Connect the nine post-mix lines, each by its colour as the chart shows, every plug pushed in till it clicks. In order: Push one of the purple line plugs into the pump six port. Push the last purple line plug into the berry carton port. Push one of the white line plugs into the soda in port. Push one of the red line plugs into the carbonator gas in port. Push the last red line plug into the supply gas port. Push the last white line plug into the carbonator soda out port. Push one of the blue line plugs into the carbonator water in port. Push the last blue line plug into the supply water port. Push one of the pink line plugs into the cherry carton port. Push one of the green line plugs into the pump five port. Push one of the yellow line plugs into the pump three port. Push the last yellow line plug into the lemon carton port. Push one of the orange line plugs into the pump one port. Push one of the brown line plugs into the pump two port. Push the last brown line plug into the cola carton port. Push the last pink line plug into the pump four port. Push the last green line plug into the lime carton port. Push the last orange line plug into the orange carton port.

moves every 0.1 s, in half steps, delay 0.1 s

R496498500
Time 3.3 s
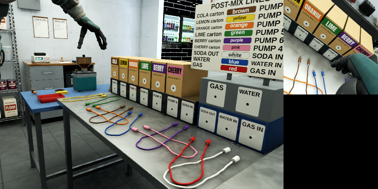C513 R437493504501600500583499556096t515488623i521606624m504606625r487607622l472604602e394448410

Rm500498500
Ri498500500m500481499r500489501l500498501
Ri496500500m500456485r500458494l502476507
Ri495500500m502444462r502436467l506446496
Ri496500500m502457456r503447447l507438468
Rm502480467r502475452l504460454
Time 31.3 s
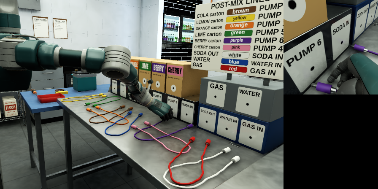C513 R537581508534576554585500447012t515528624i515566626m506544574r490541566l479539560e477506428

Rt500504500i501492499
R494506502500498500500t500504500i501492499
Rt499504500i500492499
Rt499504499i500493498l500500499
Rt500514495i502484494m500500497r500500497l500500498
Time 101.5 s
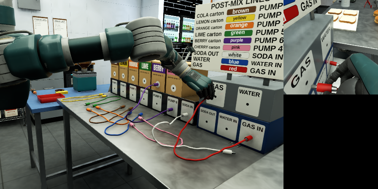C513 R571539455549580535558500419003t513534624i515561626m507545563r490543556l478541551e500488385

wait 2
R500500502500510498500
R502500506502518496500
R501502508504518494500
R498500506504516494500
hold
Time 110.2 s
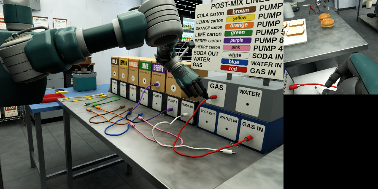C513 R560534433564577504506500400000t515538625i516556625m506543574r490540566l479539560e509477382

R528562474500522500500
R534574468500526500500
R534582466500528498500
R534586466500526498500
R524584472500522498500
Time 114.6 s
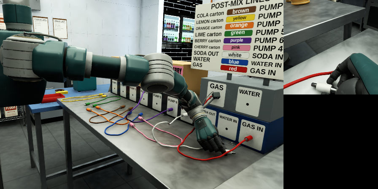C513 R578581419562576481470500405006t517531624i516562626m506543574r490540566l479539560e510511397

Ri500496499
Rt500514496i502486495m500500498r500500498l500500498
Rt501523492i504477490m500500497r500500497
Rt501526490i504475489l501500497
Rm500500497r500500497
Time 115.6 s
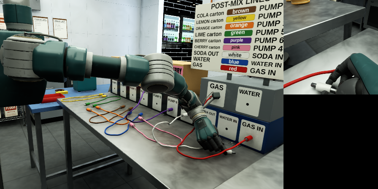C513 R578581419562576481470500405003t517533624i516558625m506544568r490540560l479540555e510511397

R496492502t501526490m500500497r500501497l500501498
R494482506
R491480517t501523492i504478491m500500497l500501498
R488484527t501515495i503485494m500501498r500501498l500501498
R489480521t500512497i502487496m500501498
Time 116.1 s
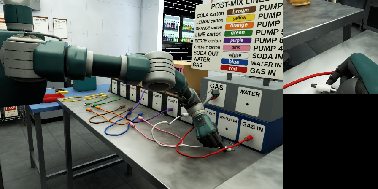C513 R578579420561577481470500405003t516533624i516558626m507544565r490541557l478541552e510509397

R495470508r499501499
R498462500t501514496i502486495r499502500
R498458500t501517495i503483494
R498456500500498500500t502520493i503481492
R496454502500496500500t501517494i502483493
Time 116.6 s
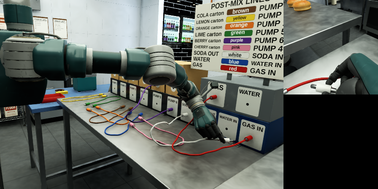C513 R577571423562577481470500405004t515532625i516558626m507545563r490543556l478542551e510505397

R494452502498494500500t501513496i502487496
R494450502500492500500i502488496
R494450504500490500500
R492448505500488502500
R492446505500486502500
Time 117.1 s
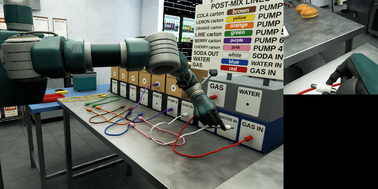C513 R576558424563577486478500403004t515532625i516559626m507545563r490543556l478542551e511496392

R492442507500484500500
R491442509500484500500
R487442511500484500500
R483442515500482502500
R478444524500478502500
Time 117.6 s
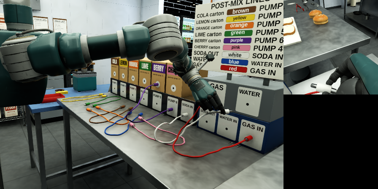C513 R574544427563577495492500400004t515532625i516559626m507545563r490543556l478542551e511486386

R468450532500478502500
R462460537498478500500
R455470545498476500500e492472505
R451482549500476502500
R448492554500478502500
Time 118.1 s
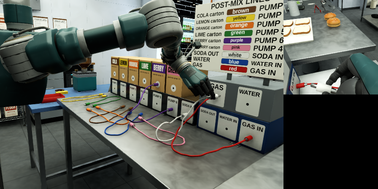C513 R565533437562578508513500401004t515532625i516559626m507545563r490543556l478542551e509478383

R448502556500478502500
R452514559500476502500
R458528557500474502500
R468548552500474502500
R481562547500474502500
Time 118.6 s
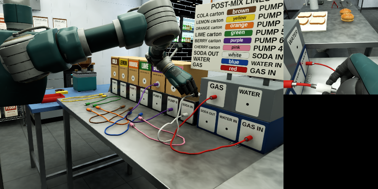C513 R553537452558579521534500406004t515532625i516559626m507545563r490543556l478542551e508477389

R497574540500476502500t502514496i502486495
R506580534500478500500
R514584527500478500500t503517495i503483494
R520584523500480500500t502520493i503480492
R531574514500486502500t502522492i504478491
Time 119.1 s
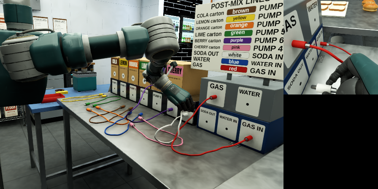C513 R555558462551580532553500415004t515532625i516558626m507545563r490543556l478542551e510486394

R542562503500490500500t503525491i505476490
R546542495t503527489i505474488
R537528491
R522512493
Rt503524492i504476490
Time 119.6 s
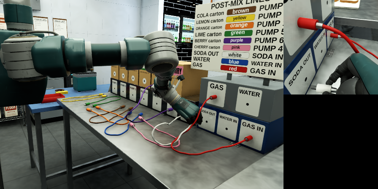C513 R565571462549580535558500419003t514533624i516558626m507545563r490543556l478542551e511496396

Rt502516495i502484494r500500499
Rt502513496i501486495
R500498500i501486495
R502498500502506498500t503514496
R504500502504512496500
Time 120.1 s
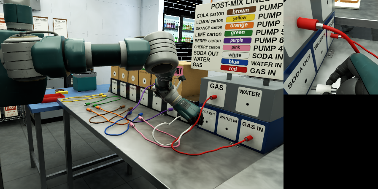C513 R565571462549580535558500418004t513532625i516558626m507545563r490543555l478542550e511496395

R504500504504514496500
R506500504504516494500
R504498502504514494500
R502500502504510496500
R500500502502506498500
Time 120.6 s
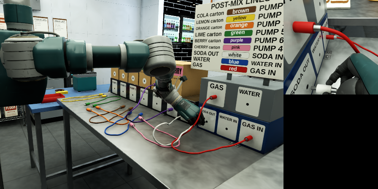C513 R568571462557576531547501412004t514532625i516558626m507545563r490543555l478542550e510499400

hold
R498498500
hold
hold
hold
hold
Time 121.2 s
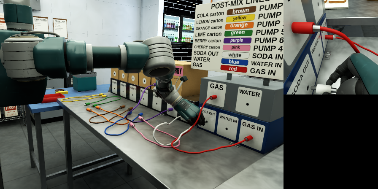C513 R568571462558576530545501411004t514532625i516558626m507545563r490543555l478542550e509499401

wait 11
R496498502
R498498504
R500498506
R505498508
R505498508
R504498506
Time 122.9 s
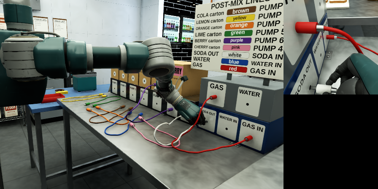C513 R569571463558576530545501411004t514532625i516558626m507545563r490543555l478542550e509500402

R504498506
R504498504
R500498504
Rt503516496i503484495
Rt503518494i503482493
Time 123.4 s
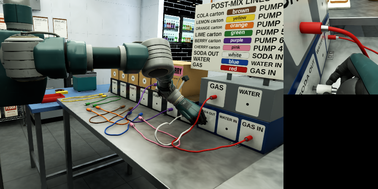C513 R570571464558576530545501411004t513532625i516558626m507545563r490543555l478542550e509500403

Rt504521493i504479492
R500498502t505527490i505473488r500500501l500500501
R502498504t507538481i508462478m500500501
R505498508t508543476i507457472
R505498510500502500500i509457472
